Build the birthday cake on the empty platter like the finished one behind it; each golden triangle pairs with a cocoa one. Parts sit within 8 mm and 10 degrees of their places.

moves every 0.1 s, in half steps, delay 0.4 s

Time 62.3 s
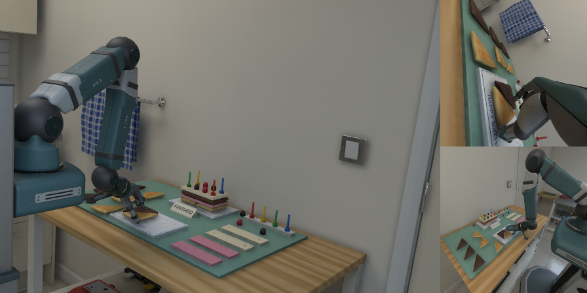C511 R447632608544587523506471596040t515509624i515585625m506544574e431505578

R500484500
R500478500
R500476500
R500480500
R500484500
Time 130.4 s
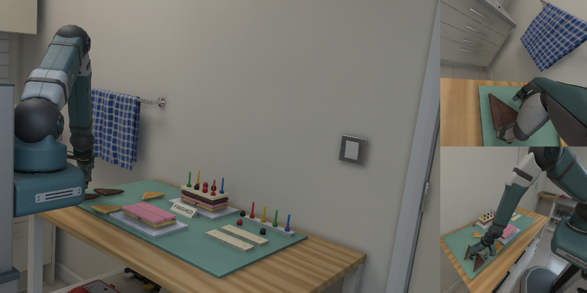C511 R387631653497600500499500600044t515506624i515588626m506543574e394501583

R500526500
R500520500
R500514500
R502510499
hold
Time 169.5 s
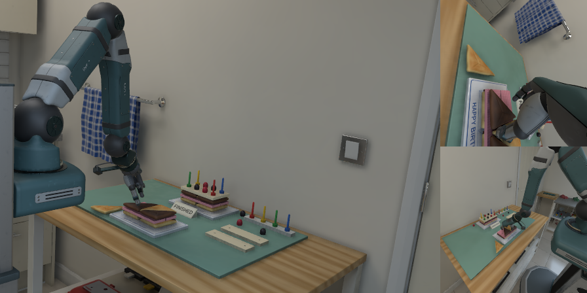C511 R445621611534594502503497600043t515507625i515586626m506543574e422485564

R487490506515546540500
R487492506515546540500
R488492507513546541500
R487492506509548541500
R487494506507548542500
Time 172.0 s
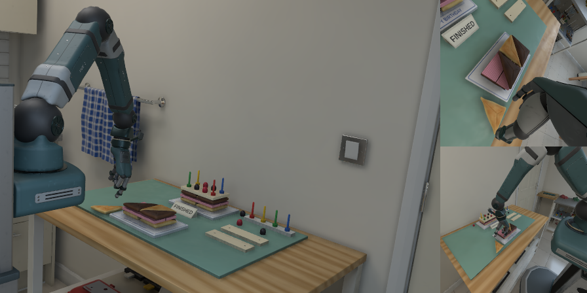C511 R421617623463588529539543419044t515506625i515587626m506543574e412492575

R491548508475518490500
R495544503487510494500
R500526500
hold
R500500500500500500500
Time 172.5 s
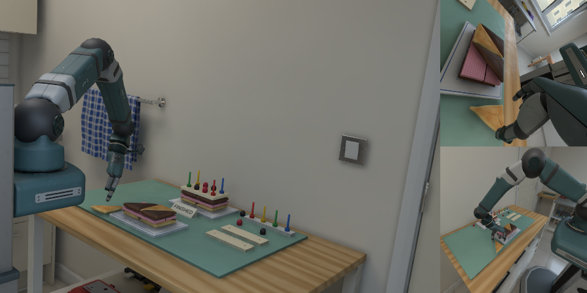C511 R417627626479598501512503401044t515506625i515587626m506543574e410515590

hold
hold
R500512500
R501524497
R499526498
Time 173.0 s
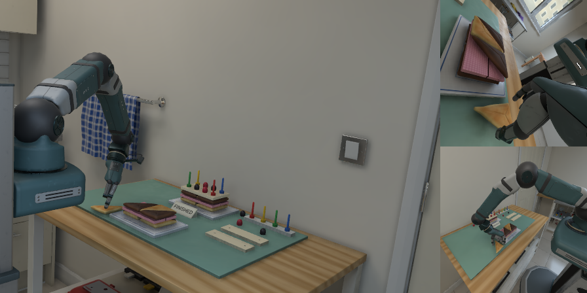C511 R417632626481598497509499400044t515506625i515587626m506543574e410519591

R500522500
R500514500
R500510500
hold
R500502500
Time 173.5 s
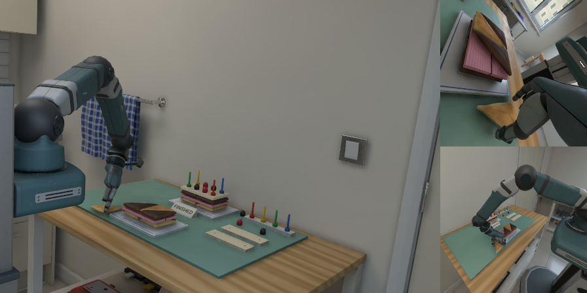C511 R417636625481598497509499400044t515506625i515587626m506543574e410521592

hold
hold
Rt500503500i500497500
hold
hold
Rt500503500i500497500
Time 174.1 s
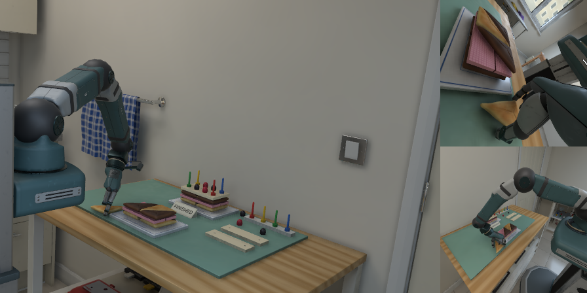C511 R417638625481598497509499400042t515507625i515586626m506543574e410523593

Ri500496500
Rt500503500
Rt500503500i500496500
Rt500503500i500495500
Rt500499500i500500499
Rt500501500i500499500m500500499
Rt500502500i500498500m500500498
hold
Rm500500498
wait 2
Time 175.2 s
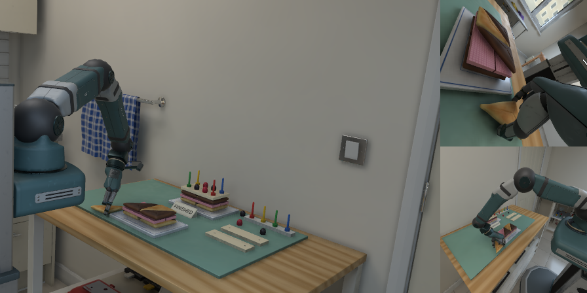C511 R417638625481598497509499400036t515511625i515580626m506543573e410523593

R500486500
R502472499503500501500
R506452499513492506500
R510440496525484510500
R516446495536474513500
R517460494543468513500t500502500
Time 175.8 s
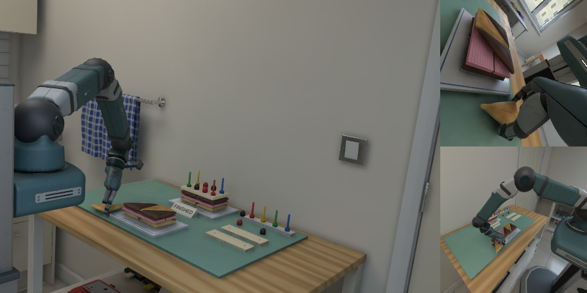C511 R417635626481598498509500400035t515511625i515579626m506543571e410520592

R518472496544464511500
R517478497545460508500i500498500
R518482498544460503500
R518484498541458498500
R516486499539456495500
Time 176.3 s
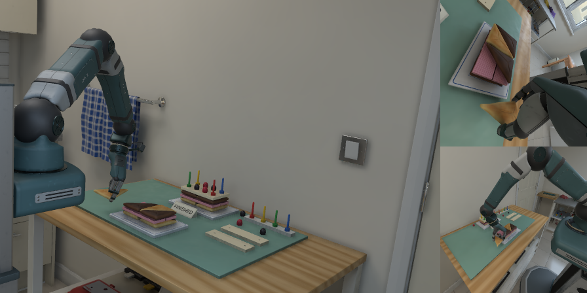C511 R420623626467591524531535412035t515511625i515579626m506543571e412498579

R516488499539456490500t500503500
R517488501538456486500i500498500
R517488501534454484500
R518490503531454478500i500497499
R518490503528454476500
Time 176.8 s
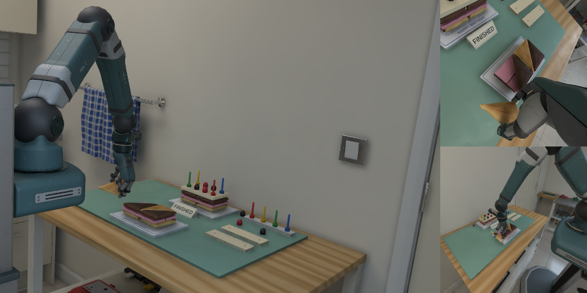C511 R425618626455579541562561450035t515511625i515579626m506543571e414486568

R518490503524454474500
R518492503522454470500
R517492504520452467500
R517492504514452466500
R517492504511454465500
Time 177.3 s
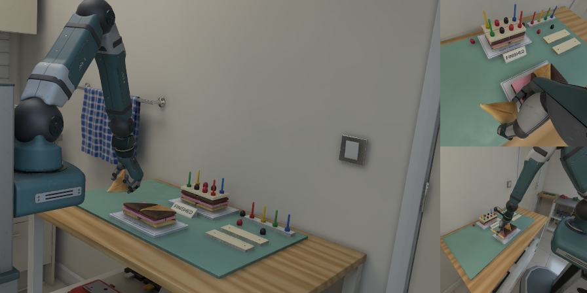C511 R429615627451577542584554500034t515512625i515578625m506543571e416482563

R516492507509456464500
R515494505505454462500
R512496504500454462500
R513496506498454462500
R513498506495456461500
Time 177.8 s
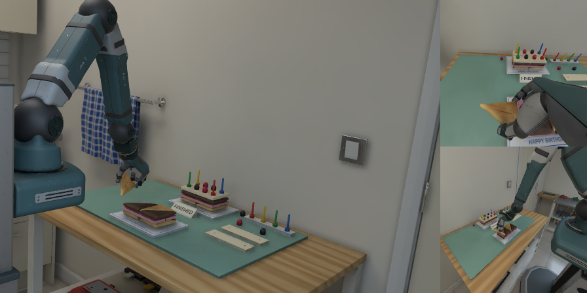C511 R434613628460585534588525541034t515512625i515578625m506543571e417482562

R513500506493456462500
R513500506490456461500
R512502504487454463500
R512504504485456464500
R510508505485456464500
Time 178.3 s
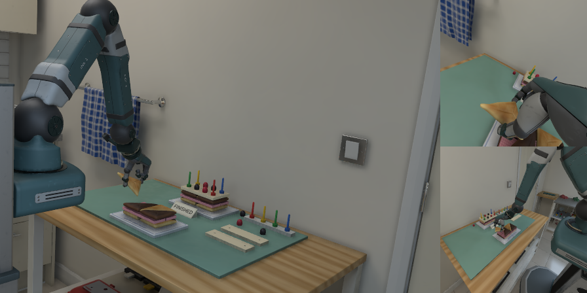C511 R438613629481596519566498575034t515512625i515578625m506543571e418483562

R510512505485454464500
R510514505485458467500
R509518504485464472500
R508524502489472479500
R506526501493482485500
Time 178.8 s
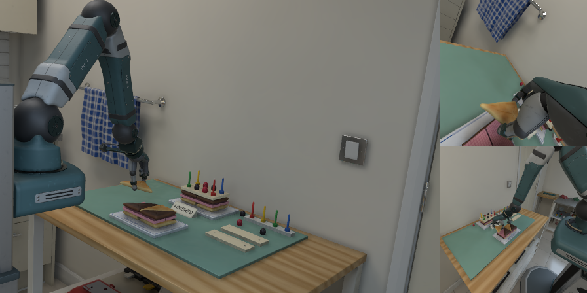C511 R442614630511599505527492596034t515512625i515578625m506543571e419484564

R502516499496490493500
R500504500
hold
hold
R498512501501498497500
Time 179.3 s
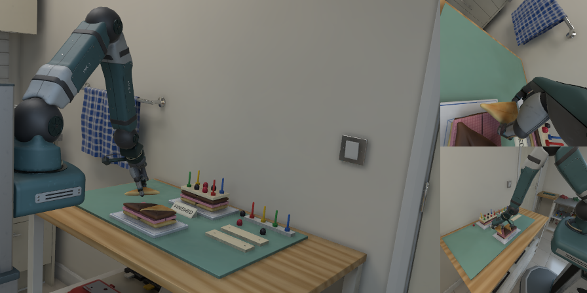C511 R445620630531595501499500600034t515512625i515578625m506543571e420488568

R497524499501496497500
R497528499501496497500
R499524498
R499518498500500500500
R500512500
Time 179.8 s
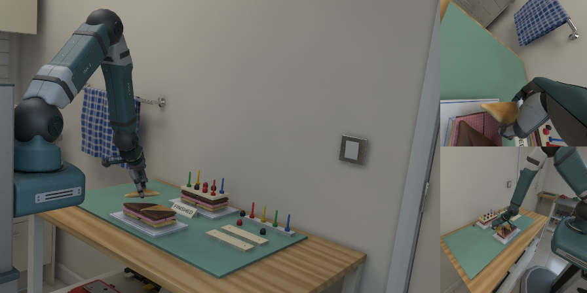C511 R445623630532595501497500600034t515512625i515578625m506543571e420490570

R500510500
R500506500
hold
hold
hold
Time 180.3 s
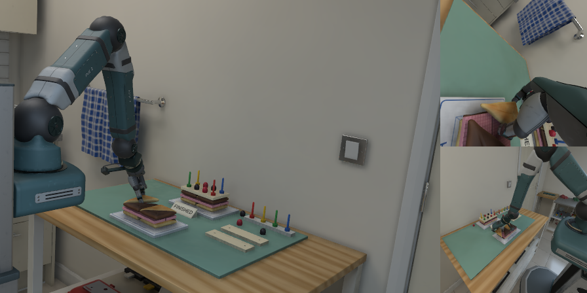C511 R445627630533594502496500600034t515512625i515578625m506543571e421493573

Rt500501500i500499500
Rt500499500i500501500
Rt500496500i500504500
Rt500495500i500505500
Ri500505500
Rt500499500m500500502
Ri500502500
R500500500497498499500m500500502
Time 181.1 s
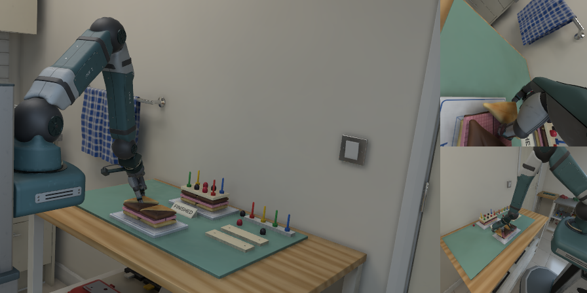C511 R445628630533594502497500600035t515511625i515579625m506543571e422494573

R504496502489492497500
R505492504479486496500m500500501
R506490506475482497500
R506490506475480497500
R506492506475482497500
R505492504478484499500
